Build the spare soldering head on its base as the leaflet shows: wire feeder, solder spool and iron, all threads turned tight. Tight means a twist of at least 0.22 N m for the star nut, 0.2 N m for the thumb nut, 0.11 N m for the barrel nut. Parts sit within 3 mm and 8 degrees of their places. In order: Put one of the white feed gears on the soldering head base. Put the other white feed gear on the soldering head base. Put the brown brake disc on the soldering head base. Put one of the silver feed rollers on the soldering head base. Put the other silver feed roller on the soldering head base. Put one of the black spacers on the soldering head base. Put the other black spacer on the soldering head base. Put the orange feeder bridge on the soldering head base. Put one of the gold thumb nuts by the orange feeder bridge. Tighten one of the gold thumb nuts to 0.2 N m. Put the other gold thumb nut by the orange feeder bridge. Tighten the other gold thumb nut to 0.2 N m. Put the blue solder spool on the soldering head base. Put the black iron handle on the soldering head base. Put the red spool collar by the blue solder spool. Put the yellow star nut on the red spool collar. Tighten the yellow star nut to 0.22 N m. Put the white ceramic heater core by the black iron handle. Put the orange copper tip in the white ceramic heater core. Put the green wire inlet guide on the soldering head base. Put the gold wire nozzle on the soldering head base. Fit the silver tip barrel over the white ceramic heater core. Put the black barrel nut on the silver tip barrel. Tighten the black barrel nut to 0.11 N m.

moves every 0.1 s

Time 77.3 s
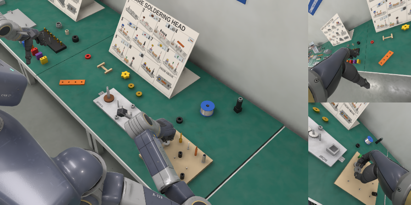C548 R502756437500600500562500578019t516529624i524563625m506564625r490540558l479539553e527721351 L382726519500600500470500405096t515512623i521394624m504394625r487393622l472396602e315714459

R464492547500491500500e499494564
R463492547500491500500r500501499l500501499e494492561
R463492547501491500500t501512497i499495499m500494498e488492558
R463493546501491500500t501514496i499494498m500493497r499501499e485491553
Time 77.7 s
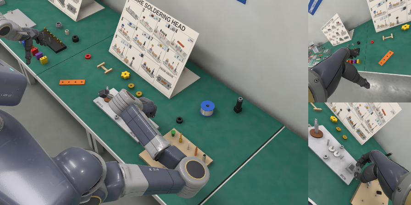C548 R486753459500600499551501586019t515529624i524562625m506564625r490541557l478541551e524718379 L382726519500600500470500405096t515512623i521394624m504394625r487393622l472396602e315714459

R464494545501491500500r499502499l500501500e481491549
R467498542501492500500e479494542
R471504537501493500500e479497534
R480512526501495500500e484502521
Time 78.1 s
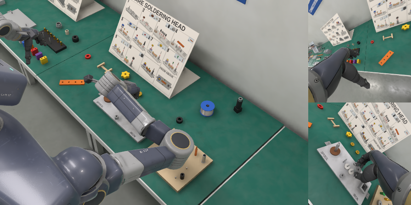C548 R470753478500600499540501592019t515529624i523562625m506563625r490543556l478542551e515715398 L382726520500600500470500405096t515512623i521394624m504394625r487393622l472396602e315714459

R490516515501497500500e490506510
R497511505e497504502
Re500502499
hold
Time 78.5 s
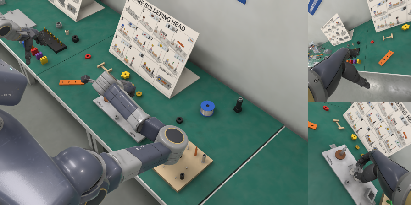C548 R467757482500600500538500593019t515529624i523562625m506563625r490543556l478542551e512716401 L382726519500600500470500405096t515512623i521394624m504394625r487393622l472396602e315714459

hold
R500500499
R500501499
R501502498
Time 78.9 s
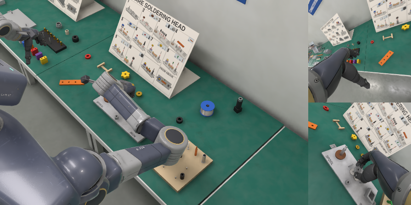C548 R467758482500600500538500593019t515529624i523562625m506563625r490543556l478542551e512716401 L382726519500600500470500405096t515512623i521394624m504394625r487393622l472396602e315714459

R501504498
R500504499
R500504499
R500505499
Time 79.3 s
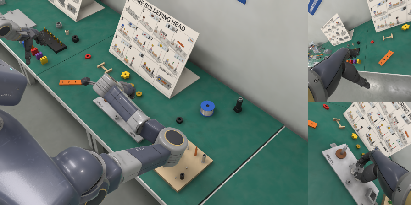C548 R467760482500600500538500593019t515529624i523562625m506563625r490543556l478542551e512718400 L382726519500600500470500405096t515512623i521394624m504394625r487393622l472396602e315714459

R501505499
R501504499
R501505499
R501505499
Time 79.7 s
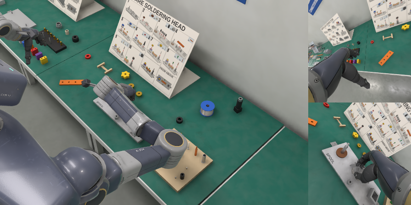C548 R467762482500600500538500593019t515529624i523562625m506563625r490543556l478542551e511719400 L382726519500600500470500405096t515512623i521394624m504394625r487393622l472396602e315714459

R501504499
R501504499
R501505499
R500504499
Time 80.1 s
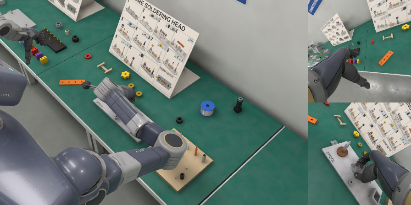C548 R467765482500600500538500593019t515529624i523562625m506563625r490543556l478542551e511720399 L382726519500600500470500405096t515512623i521394624m504394625r487393622l472396602e315714459

R500502499
hold
R500499499
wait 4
Rt500514496m500494498
R501500499t500513496i499495499m500495498
Rt500506498i500498499m500498499
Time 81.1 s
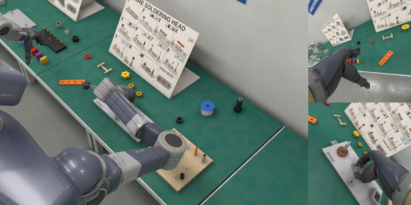C548 R467765482500600500538500593019t515529624i523562625m506563625r490543556l478542551e511720399 L382726519500600500470500405096t515512623i521394624m504394625r487393622l472396602e315714459

Rt500499500i500501500m500501500
Rt500498500i500502500m500502500
R501500499500500501500t500497500i500503500m500503500
Rt500497500i500504500m500504500
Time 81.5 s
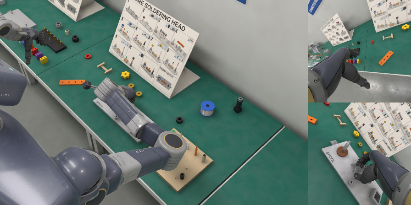C548 R468765482499600500538500593025t515526624i524565625m506566625r490543556l478542551e511721399 L382726519500600500470500405096t515512623i521394624m504394625r487393622l472396602e315714459

Rt500496500i500505500m500505500r500498502l500499501
Ri500505500r500498506l501498505
Rt500498500r500500505l500499503
Rm500501500r500499503l501499505
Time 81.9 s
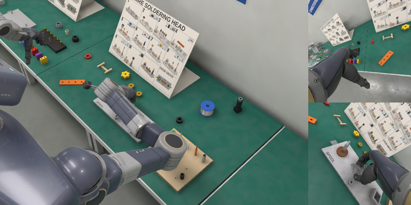C548 R468765482499600500538501593032t515523624i524570625m506570625r490541561l478540555e511721399 L382726519500600500470500405096t515512623i521394624m504394625r487393622l472396602e315714459

Rr500500502l501499504
Rr500500502l501499504
Rr500500502
R500492498r500500502
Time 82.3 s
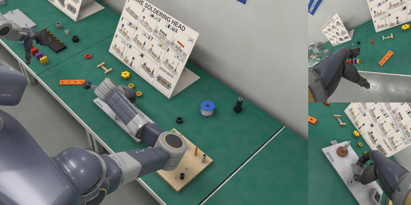C548 R468765482499600500538501593033t515523624i524570625m506571625r490541563l479539559e511721399 L382726519500600500470500405096t515512623i521394624m504394625r487393622l472396602e315714459

R500482498r500500502l500500501
R505478494500498500500r500500502
R513480486500494500500
R523487477500491500500e522496470
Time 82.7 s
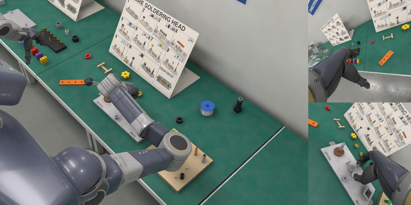C548 R471756478499600500532500595033t515523624i524570625m506571625r490541565l479539560e515718396 L382726520500600500470500405096t515512623i521394624m504394625r487393622l472396602e315714459

R532493469500487500500e526499456
R538499463500485500500e525503445
R541502460500483501500e521505437
R542503459500482501500e515503434
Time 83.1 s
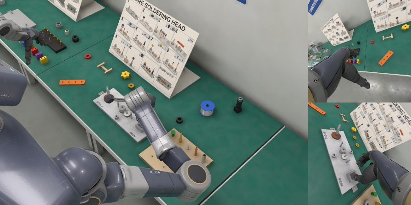C548 R489756462499600500508500600033t515523624i524570625m506571625r490541566l479539560e526719372 L382726519500600500470500405096t515512623i521394624m504394625r487393622l472396602e315714459

R542504458500483500500
R540505460500484500500
R538506463500484500500
R531508470500487500500
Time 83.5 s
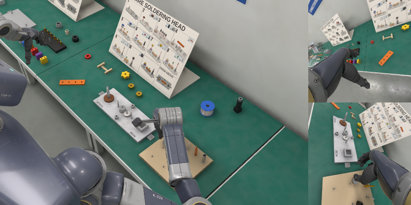C548 R507758446499600500484499599033t515523624i524570625m506571625r490541566l479539560e527721347 L382726519500600500470500405096t515512623i521394624m504394625r487393622l472396602e315714459

R522509479500491500500e495503478
R512507488499494500500e498500489
R504503495e500499497
hold
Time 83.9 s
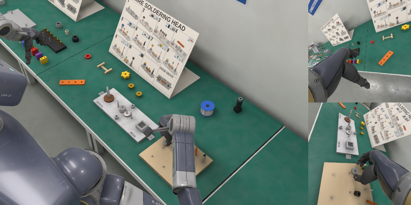C548 R511761441499600500477500597033t515523624i524570625m506571625r490541566l479539560e525721340 L382726519500600500470500405096t515512623i521394624m504394625r487393622l472396602e315714459

hold
R500505499500501499500
R500510498
R500511498500500499500
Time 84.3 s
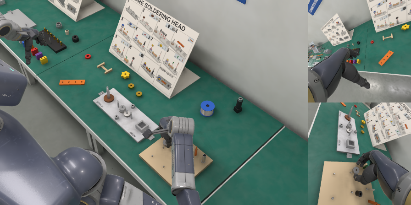C548 R511764441500600500478500598033t515523624i524570625m506571625r490541566l479539560e525723340 L382726519500600500470500405096t515512623i521394624m504394625r487393622l472396602e315714459

R500510499
R500507499
hold
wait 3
R499499500
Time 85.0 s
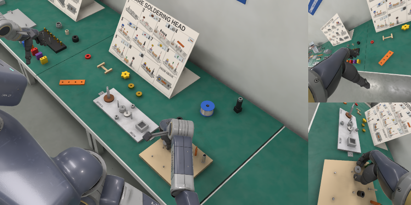C548 R511767441500600500478501597033t515523624i524570625m506571625r490541566l479539560e524724339 L382726519500600500470500405096t515512623i521394624m504394625r487393622l472396602e315714459

hold
hold
hold
Rt500505500i500497500m500495500
hold
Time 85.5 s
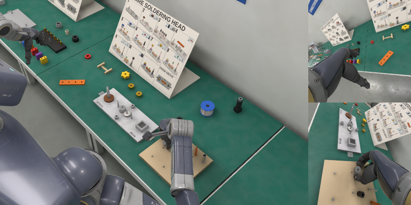C548 R511766441500600500478501597029t515525624i524569625m506568625r490541566l479539560e524724340 L382726519500600500470500405096t515512623i521394624m504394625r487393622l472396602e315714459

Ri500497500
Rt500504500i500497500m500495500
Rt500504500i500497500m500495500
Rt500499500i500497500m500498500
Ri500497501m500501500
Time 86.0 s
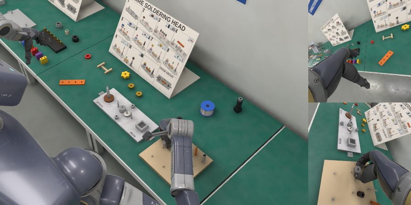C548 R511766441500600500478501597023t515527625i524565625m506564626r490541566l479539560e524724340 L382726519500600500470500405096t515512623i521394624m504394625r487393622l472396602e315714459

Ri500497501
Ri500496500
R500498499t500502499i500498499m500498499
R499492500t501508499i499497499m500496499r500500499l500500499
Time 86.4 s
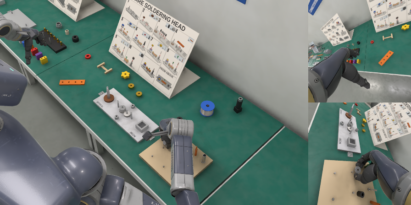C548 R511766441500600499478501597022t515526624i524562625m506564625r490541566l479539560e524724340 L382726519500600500470500405096t515512623i521394624m504394625r487393622l472396602e315714459

R497486502501502500500t501510498i499497499m500495498r500500497l501500497
R490483508501506500500t500506499m500497499
R483482515500510500500t500505499i500497499m500497499r500500497e508489519
R476482521500513500500t499498501i501499500m500499501r500500503l500500502e509488529
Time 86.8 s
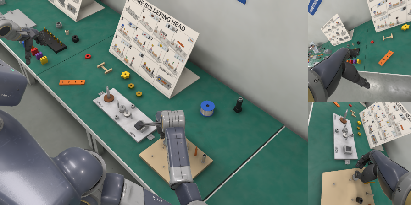C548 R506758446500600500489500599010t516535623i523559624m506560624r490541562l479539557e526721344 L382726519500600500470500405096t515512623i521394624m504394625r487393622l472396602e315713459

R483488515500510500500t499500502i501498501m500498502
R494496505t499500501m500497501
Rt500503500i500496500m500496500r500500501
Rt500505500i500495500m500494500
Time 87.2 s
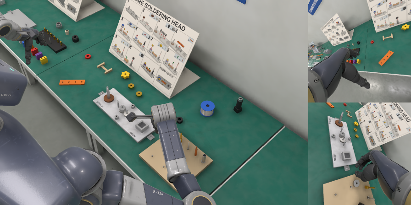C548 R503756449500600500495500600007t515535624i524556625m506557625r490540566l479539559e528719350 L382726519500600500470500405096t515512623i521394624m504394625r487393622l472396602e315714459

Ri500495500m500495500
Rt500504500i500495500m500495500
R501500498500499500500t500494500i500508500m500509500
R506500494500495500500t500485500i501518500m500516500
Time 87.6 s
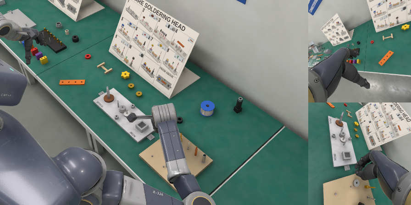C548 R503757449500600500493500600005t515536624i524556626m506556625r490540566l479539559e528719349 L382726519500600500470500405096t515512623i521394624m504394625r487393622l472396602e315714459

R511501489500491500500t500485500m500517500
R516503484500486500500i499511500m500511500
R517506482501484500500i499504500
R514509486501488501500
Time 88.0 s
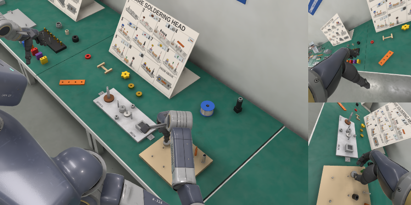C548 R510759442500600501473499596033t515523624i524571626m506571625r490540566l479539559e526720342 L382726519500600500470500405096t515512623i521394624m504394625r487393622l472396602e315714459

R508510491500493500500
R503506496
R500501499500499500500
hold
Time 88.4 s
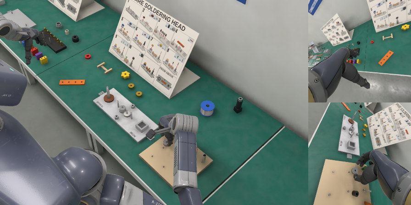C548 R511761441500600500469499595033t515523624i524571626m506571625r490540566l479539559e525722341 L382726519500600500470500405096t515512623i521394624m504394625r487393622l472396602e315714459

hold
R500500499
R500503499
R500505499
R500505499
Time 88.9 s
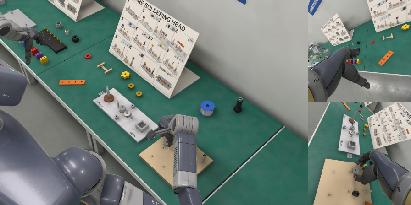C548 R511762441500600500469500595033t515523624i524571626m506571625r490540566l479539559e525723340 L382726519500600500470500405096t515512623i521394624m504394625r487393622l472396602e315714459

R500505499499500500500
R499505499
R499505499e501499500
R500505499
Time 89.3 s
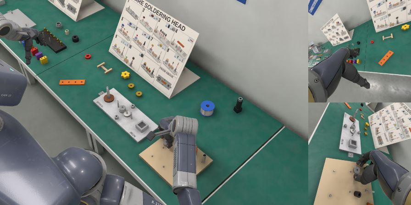C548 R511765441500600499469500595033t515523624i524571626m506571625r490540566l479539559e525723341 L382726519500600500470500405096t515512623i521394624m504394625r487393622l472396602e315714459

R500505499
R500505499
R500505499
R500504499
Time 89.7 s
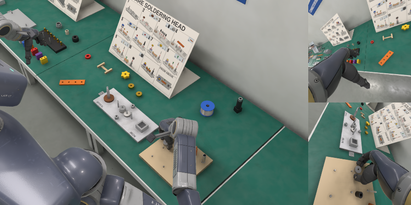C548 R511767441500600500469500595033t515523624i524570625m506571625r490540566l479539559e524724340 L382726519500600500470500405096t515512623i521394624m504394625r487393622l472396602e315714459

R500499499
hold
hold
hold
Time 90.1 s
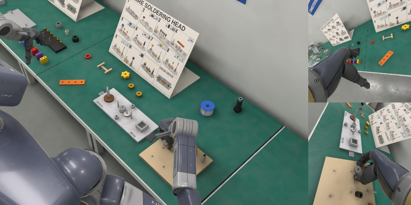C548 R511767441500600499469500595033t515523624i524571626m506571625r490540566l479539559e524724341 L382726519500600500470500405096t515512623i521394624m504394625r487393622l472396602e315714459

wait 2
Rt500503500i500496500m500497500
Rt500505500i500494500m500495500
Ri500494500m500495500
R500500499t500504500i500494500m500495500
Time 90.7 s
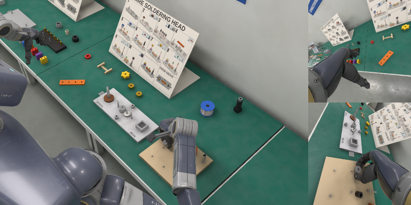C548 R511767441500600499469500595024t515527624i524565626m506566625r490540566l479539559e524724341 L382726519500600500470500405096t515512623i521394624m504394625r487393622l472396602e315714459

Rt500504500i500494500m500495500
Rt500499500i500494500m500495500
Rt500502499i499497499m500499499
Rt501509498i499496498m500498498r500500499l500500499
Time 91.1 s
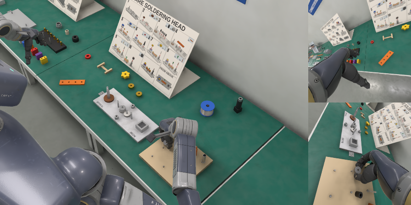C548 R511767441500600500469500595022t515526624i524562626m506563625r490540566l479539559e524724341 L382726519500600500470500405096t515512623i521394624m504394625r487393622l472396602e315714459

Rt502516496i499496498m500496498r500500497l500500497
Rt502514496l501500497
Rt501510498m500496499r500500497
Rt501509498r500500497l501501498
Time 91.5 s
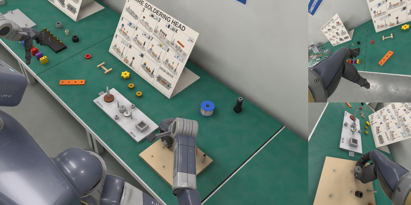C548 R512767441500600500469500595020t515529624i524563625m507564625r490540563l479539556e524724340 L382726519500600500470500405096t515512623i521394624m504394625r487393622l472396602e315714459

Rl501500498
Rr500500497l500500498
Rr500500497l500500498
Rt501510497m499495498l500500498
R499496499t501511497i499494498r500501497l500501498
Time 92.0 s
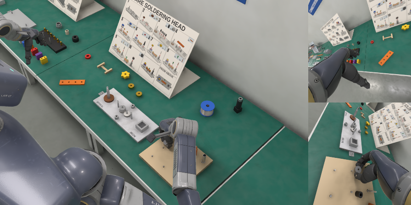C548 R512767441500600500469500595020t515529624i524562625m506564625r490540559l479540553e524724340 L382726519500600500470500405096t515512623i521394624m504394625r487393622l472396602e315714459

R499493500l500501498
R498489502500502500500
R495487504500504500500t502511497r499501499l500501499
R488485509500507500500
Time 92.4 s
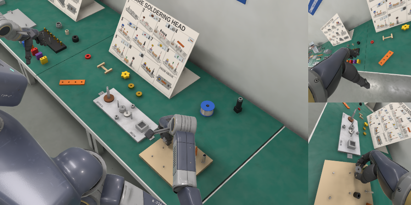C548 R510763442500600499472501596019t515529624i524562625m506564625r490541557l478541551e525722342 L382726519500600500470500405096t515512623i521394624m504394625r487393622l472396602e315714459

R482484515500511500500t502512497r500502499
R475483522500515499500i499493498m500495498
R469482527501519499500e507488538
R464481533501524500500t502513497m500494498e505487551
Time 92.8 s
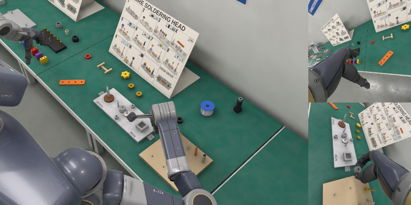C548 R500755452501600499494501600019t515529624i524563625m506563625r490543556l478541551e528718354 L382726519500600500470500405096t515512623i521394624m504394625r487393622l472396602e315714459

R460482536500527500500e498488566
R458484537500527500500e489489573
R460488537501526500500e480489573
R464499533501524500500e474494564
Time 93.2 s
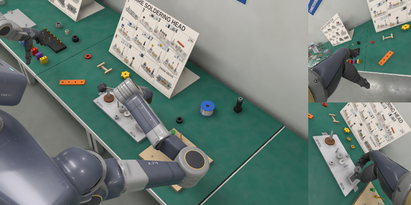C548 R482749468500600499534500594019t515529624i524563625m506563625r490543556l478541551e523713384 L382726519500600500470500405096t515512623i521394624m504394625r487393622l472396602e315714459

R469511527501520500500e471501551
R480520516501513500500e478506530
R491523506500506500500
R498514501
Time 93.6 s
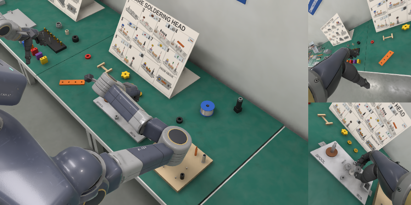C548 R472756477501600499553500585019t515529624i524563625m506563625r490543556l478541551e514715399 L382726520500600500470500405096t515512623i521394624m504394625r487393622l472396602e315714459

R500505499
R500500499501500500500
hold
R500499498
